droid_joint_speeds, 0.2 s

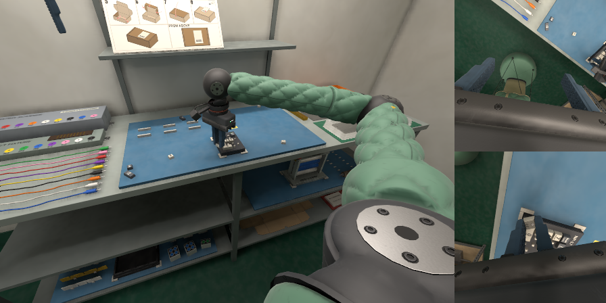R joints 74 75 -66 127 92 -99 -49, 588 -401 73, 0 0 -100, 99 17 0, 17. L joints 125 25 -88 97 -57 101 -104, 640 -27 436, 0 0 -100, 0 -100 0, 110. Torso joints 488. Base. Camera 128 -59 462, 62 -51 -60, -64 -77 0

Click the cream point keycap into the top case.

[-0.10, 0.31, 0.05, -0.03, 0.01, 0.10, 1.02, 0.89, 0.00, 0.00, 0.00, 0.00, 0.00, 0.00, 0.00, 0.00, 0.000, 0.000, 0.000, 0.00]
